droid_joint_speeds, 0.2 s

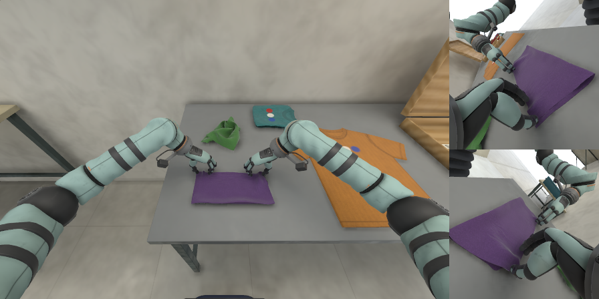R joints 57 44 -39 89 112 -86 -21, 529 -114 21, 0 0 -100, 4 100 0, 31, tips 13 17 104, 17 61 105, 3 62 105. L joints 62 40 -44 85 111 -84 -20, 537 76 21, 0 0 -100, -2 100 0, 31, tips 13 -18 104, 18 -61 105, 3 -61 105. Torso joints 187. Base. Head 0 35. Camera 185 0 506, 69 0 -73, 0 -100 0

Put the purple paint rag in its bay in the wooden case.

[0.07, 0.08, 0.00, 0.14, 0.08, -0.05, 0.16, 0.61, 0.000, 0.000, 0.000, 0.000, 0.000, 0.000, 0.000, 0.000, 0.000, 0.09, 0.06, 0.00, 0.08, 0.09, -0.06, 0.13, 0.62, 0.000, 0.000, 0.000, 0.000, 0.000, 0.000, 0.000, 0.000, 0.000, 0.000, 0.000, 0.000, 0.00, 0.00, 0.00]
